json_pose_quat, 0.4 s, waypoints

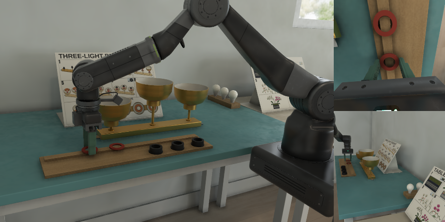R 350 609 32, 0 0 -100, -100 1 0, 47. Base. Camera -500 825 416, 84 -47 -29, -47 -88 6
{"arm": {"position": [0.350, 0.609, 0.032], "rotation": [0.003, 0.704, -0.711, 0.001], "gripper": 0.047}, "base": [0.000, 0.000, 0.000]}

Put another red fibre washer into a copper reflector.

{"arm": {"position": [0.390, 0.529, 0.169], "rotation": [0.001, 0.704, -0.711, 0.000], "gripper": 0.045}}
